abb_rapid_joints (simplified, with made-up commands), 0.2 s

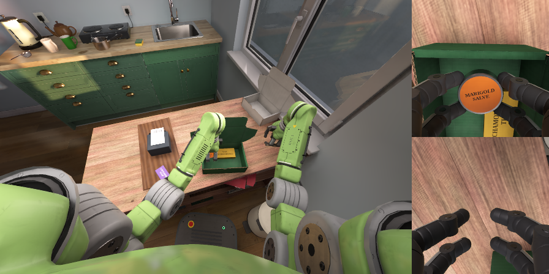R joints 16 -6 66 55 138 134 -62, 549 -299 898, 18 7 -98, -98 2 -18, 22, tips 19 -19 147, 18 19 147, -18 19 147, -18 -19 147. L joints -27 -15 69 59 119 149 -26, 444 13 871, 0 0 -100, 99 14 0, 35, tips 19 25 146, 18 -26 146, -18 -23 145, -18 23 145. Torso joints 684. Base. Camera 105 6 1520, 57 5 -82, 9 -100 0
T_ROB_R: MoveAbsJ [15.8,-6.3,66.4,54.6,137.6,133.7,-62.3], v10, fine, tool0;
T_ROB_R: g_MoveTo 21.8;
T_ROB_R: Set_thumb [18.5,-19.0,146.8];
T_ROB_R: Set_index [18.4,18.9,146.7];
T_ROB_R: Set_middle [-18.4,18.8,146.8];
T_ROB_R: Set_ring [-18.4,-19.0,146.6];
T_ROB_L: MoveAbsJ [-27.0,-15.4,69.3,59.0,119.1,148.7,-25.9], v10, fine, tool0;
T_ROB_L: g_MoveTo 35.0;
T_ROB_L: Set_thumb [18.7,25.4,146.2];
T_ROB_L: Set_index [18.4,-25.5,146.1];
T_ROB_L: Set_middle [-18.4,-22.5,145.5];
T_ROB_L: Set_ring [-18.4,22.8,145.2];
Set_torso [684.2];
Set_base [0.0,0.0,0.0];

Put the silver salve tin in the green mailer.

T_ROB_R: MoveAbsJ [15.8,-6.2,66.4,54.5,137.6,133.7,-62.4], v10, fine, tool0;
T_ROB_R: g_MoveTo 21.7;
T_ROB_R: Set_thumb [18.5,-18.9,146.8];
T_ROB_R: Set_index [18.4,18.8,147.1];
T_ROB_R: Set_middle [-18.4,18.9,147.1];
T_ROB_R: Set_ring [-18.4,-18.9,146.9];
T_ROB_L: MoveAbsJ [-27.0,-13.9,60.7,63.0,124.5,141.9,-20.5], v200, fine, tool0;
T_ROB_L: g_MoveTo 19.4;
T_ROB_L: Set_thumb [18.4,17.0,144.0];
T_ROB_L: Set_index [19.4,-13.3,142.9];
T_ROB_L: Set_middle [-17.4,-14.4,143.5];
T_ROB_L: Set_ring [-17.4,15.1,143.4];
Set_base [0.0,-0.1,0.0];
